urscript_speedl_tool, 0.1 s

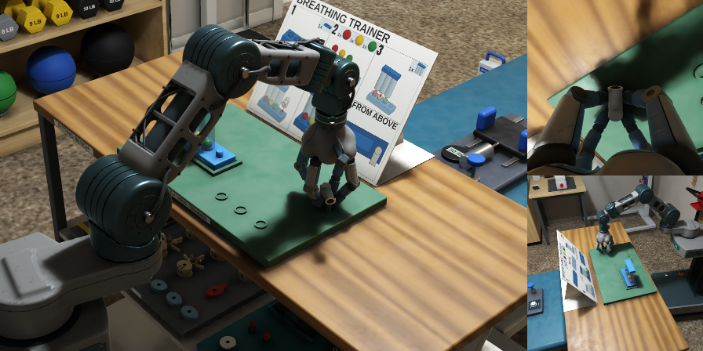R 144 990 1425, 0 100 0, -82 0 57, 31, tips 0 -25 158, 26 0 158, 0 26 158, -26 0 158. Camera 1035, 1 56 83, 100 -2 0

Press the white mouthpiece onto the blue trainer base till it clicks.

speedl(in_tool([0.000, 0.000, 0.000, 0.00, 0.00, 0.00]), a=5)
rq_move(233)
set_thumb([0.000, 0.000, 0.000])
set_index([0.000, 0.000, 0.000])
set_middle([0.000, 0.000, 0.000])
set_ring([0.000, 0.000, 0.000])
